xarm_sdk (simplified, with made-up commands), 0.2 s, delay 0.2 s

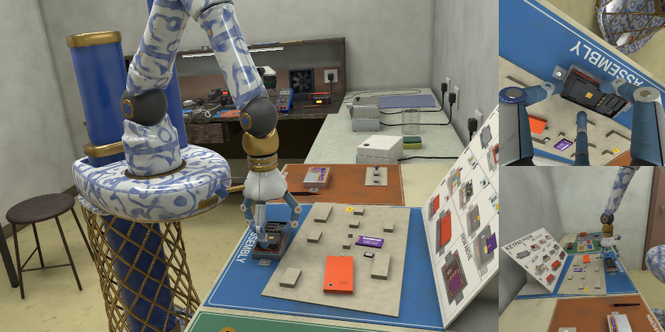R 431 42 43, 0 0 -100, -53 85 0, 61, tips 0 -39 142, 33 19 141, -33 19 141. Base. Camera 1035 -498 474, -73 61 -32, 66 74 -10
arm.set_servo_cartesian([431.0, 41.8, 42.7, -179.9, -0.1, -148.1])
arm.set_gripper_position(362)
arm.move_thumb(0.0, -38.7, 141.6)
arm.move_index(33.1, 18.8, 141.2)
arm.move_middle(-32.9, 19.1, 140.9)
base.move(0.0, 0.0, 0.0)

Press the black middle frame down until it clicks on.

arm.set_servo_cartesian([430.9, 42.0, 46.2, -179.9, -0.2, -148.0])
arm.set_gripper_position(367)
arm.move_thumb(0.0, -38.9, 141.5)
arm.move_index(33.5, 18.5, 141.5)
arm.move_middle(-33.1, 19.5, 140.9)
base.move(-0.1, 0.1, 0.0)
